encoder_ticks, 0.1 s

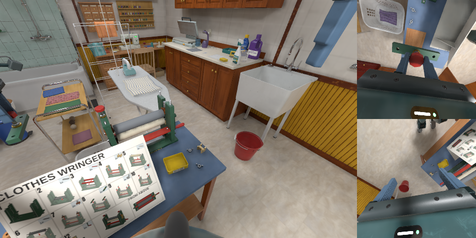R joints -8 136 44 100 143 -104 39, 325 -261 572, 0 0 -100, 0 100 0, 110. L joints 121 68 -113 71 -82 100 -55, 463 519 369, -1 1 -100, -84 -54 0, 36. Torso joints 499. Base. Camera 116 -1 625, 79 -1 -62, -1 -100 0
1960,3597,2549,3186,3671,859,2497,110,3429,2818,765,2861,1119,3190,1419,36,499,0,0,2048

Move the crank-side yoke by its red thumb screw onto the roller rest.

1961,3596,2548,3187,3671,859,2497,110,3365,2846,759,2901,1108,3116,1432,0,499,0,0,2048
